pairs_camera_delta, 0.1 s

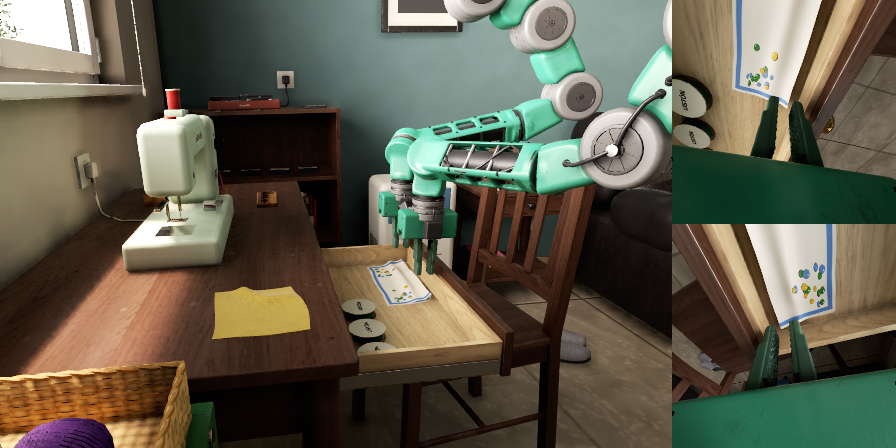R 159 60 1146, -1 96 28, -99 3 -14, 16. L 184 107 980, -1 96 28, 99 -3 15, 16. Base. Camera 436, -2 -96 -28

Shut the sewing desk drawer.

R: position x=-4 y=-37 z=-11 rotation rx=+0.1 ry=+0.0 rz=-0.1 | L: position x=-3 y=-36 z=-11 rotation rx=-0.2 ry=+0.0 rz=-0.1 | base forward=+0 left=+0 turn_left=+0.0
